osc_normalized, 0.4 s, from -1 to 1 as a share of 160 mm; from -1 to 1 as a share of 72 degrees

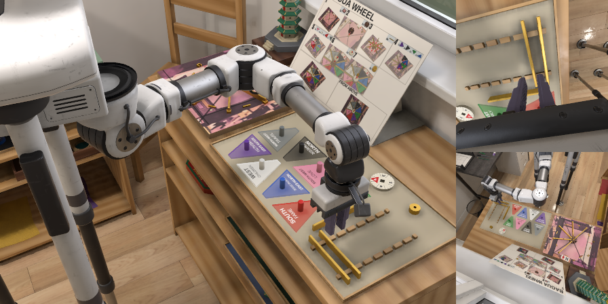R 645 -203 80, -1 1 -100, -97 -23 0, 19. Base. Camera 243 -871 939, 19 74 -65, 96 -29 -4

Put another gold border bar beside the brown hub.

[0.014, -0.106, -0.104, 0.001, 0.001, -0.009, 0.65, 0.000, 0.000, 0.000]
